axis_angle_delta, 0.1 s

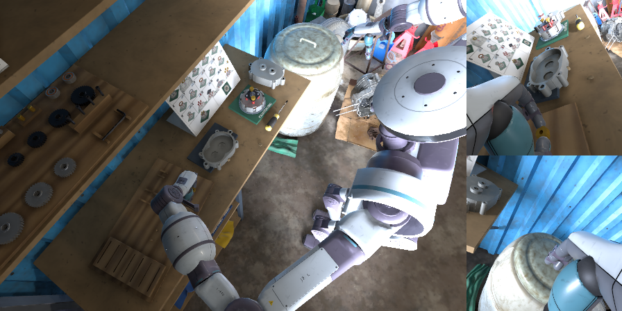R 300 -653 152, -1 0 -100, 94 -35 0, 119, tips 21 -14 152, 30 130 154, 6 130 155. L 701 320 68, 1 -1 -100, -29 96 -1, 5, tips 24 -39 133, 27 -73 135, 9 -55 79. Base. Camera 324 556 1185, 23 -37 -90, -89 -44 -5

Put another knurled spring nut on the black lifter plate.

right position: 0.0 0.0 0.0; thumb: 0.0 0.0 0.0
left position: -0.4 -4.0 3.2; rotation: 0.24 0.26 0.93 1.6; gripper: 0.0; thumb: 0.0 -0.7 -0.2; index: 0.1 0.7 -0.4; middle: 0.0 0.0 0.0
base: 0.0 0.0 0.0
